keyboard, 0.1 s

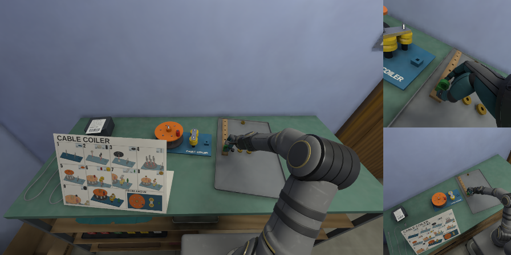R 178 629 536, -34 94 5, 16 0 99, 15, tips 13 20 104, 13 59 105, 5 36 63. Base. Camera 675, 0 68 74, 100 0 0

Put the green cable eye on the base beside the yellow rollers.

> f1 s1
